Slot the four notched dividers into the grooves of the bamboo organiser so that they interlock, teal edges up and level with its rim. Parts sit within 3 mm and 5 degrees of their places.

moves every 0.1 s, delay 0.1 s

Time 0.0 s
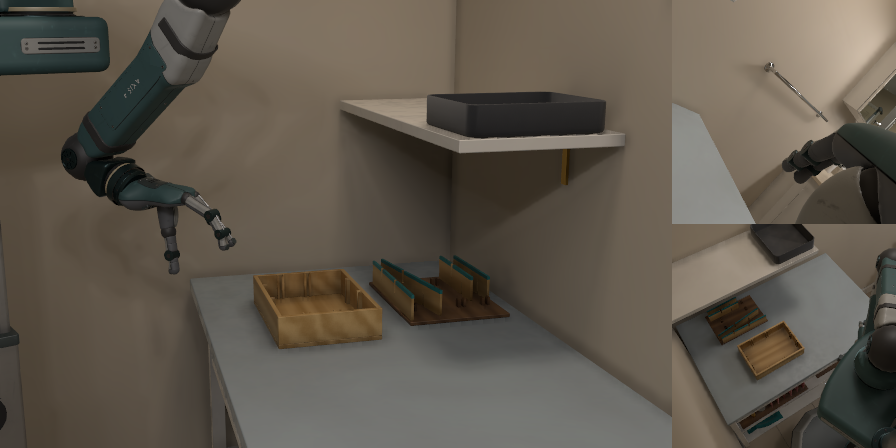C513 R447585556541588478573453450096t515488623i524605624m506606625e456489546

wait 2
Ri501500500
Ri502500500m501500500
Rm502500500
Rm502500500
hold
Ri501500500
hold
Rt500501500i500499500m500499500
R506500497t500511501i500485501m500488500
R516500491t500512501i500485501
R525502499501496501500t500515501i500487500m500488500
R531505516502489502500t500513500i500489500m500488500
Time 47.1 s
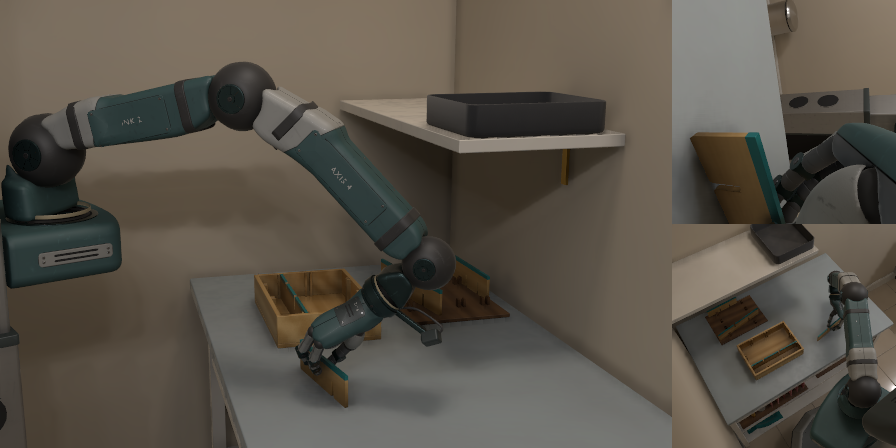C513 R492630563476579557408500461006t515536625i524558626m506557625e464530567

Rt500505500i500494500m500495500
Rt500503499i500498499m500499499
Rt501510496i499497498m500497497
Rt502516494i498495497m500494496
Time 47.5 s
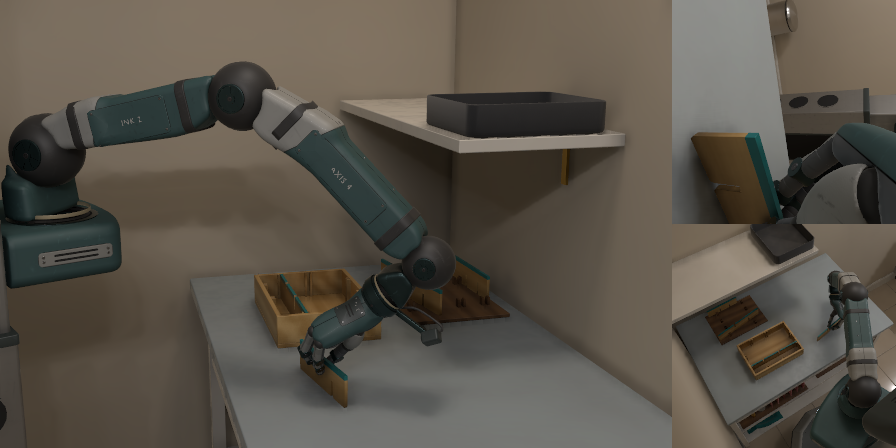C513 R492630563476579557408500461002t515537625i524554626m506555626e464530567

Rt502516493i498493497m499493496
Rt501515494i498492497m499492497
hold
hold
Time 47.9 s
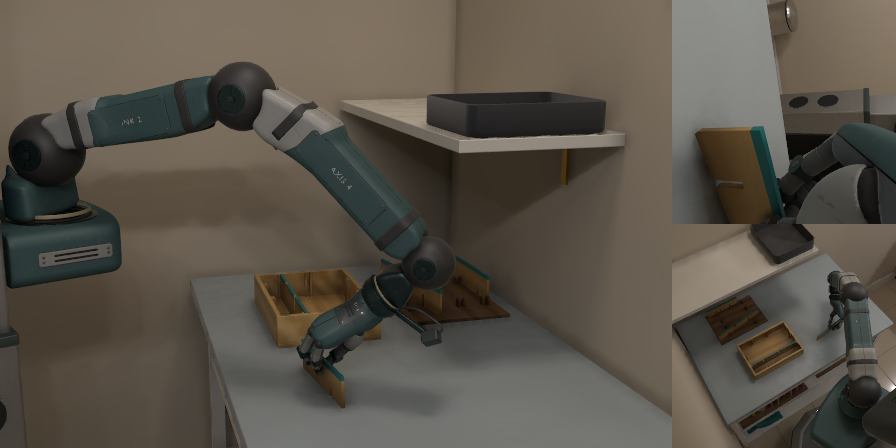C513 R492630563476579557408500461000t515540624i524555625m506555625e464530567

R500495500501499499500
R500490500502498497500
R501487499504495494500
R501487499507492490500
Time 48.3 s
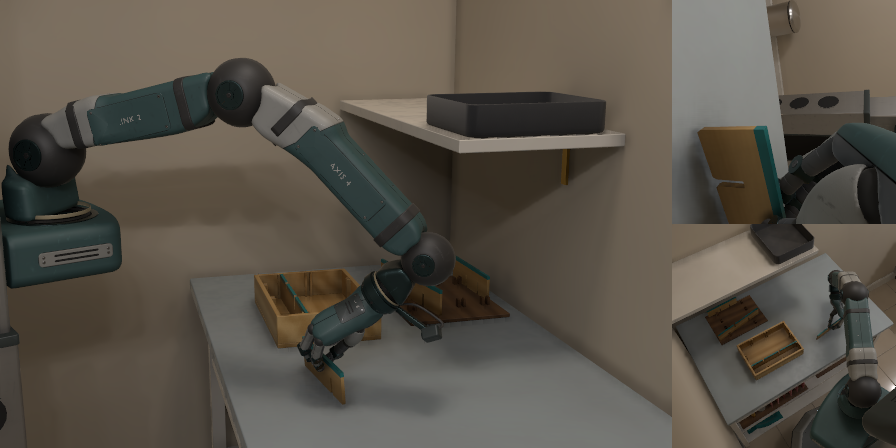C513 R492627563477578558409504459000t515540624i524555625m506555625e462526567

R503487498510488486500
R503487498511485483500
R504488498512482481500
R504489498512479479500
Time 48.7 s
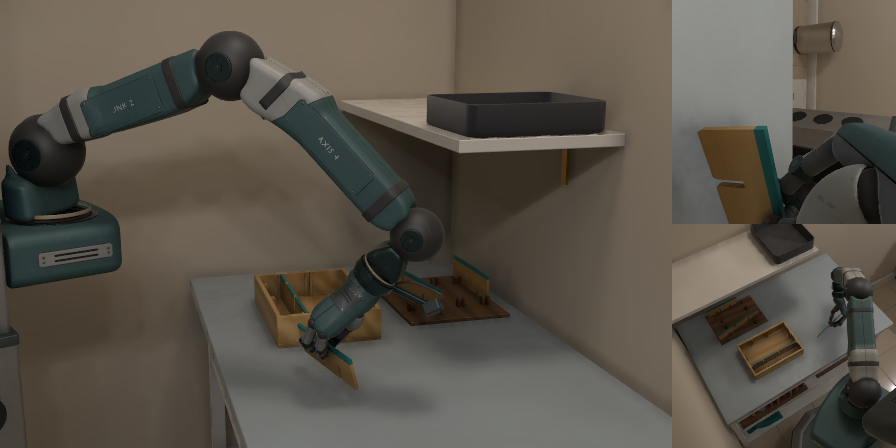C513 R494622563482574565421529446000t515540624i524555625m506555625e458514567

R505490499511477479500
R505490499509476479500
R506491499508475480500
R505491499506474481500
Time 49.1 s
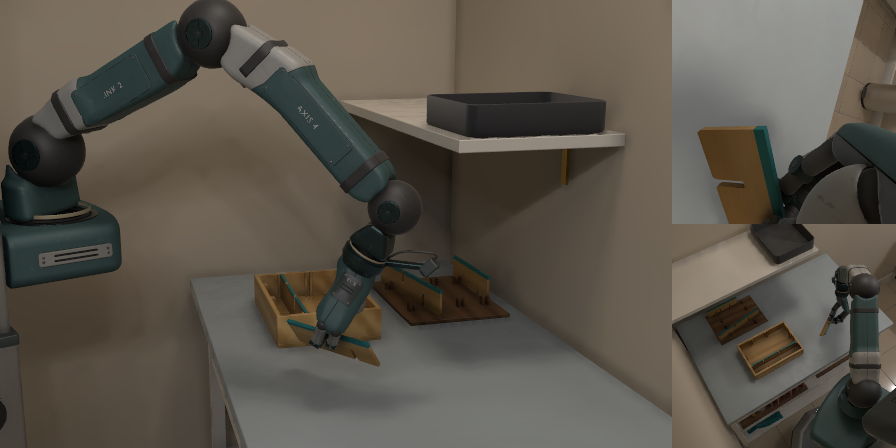C513 R496618562481569570455557431000t515540624i524555625m506555625e451504568

R505492500505473481500
R505492500503473481500
R506492500502472482500
R506492500500472483500
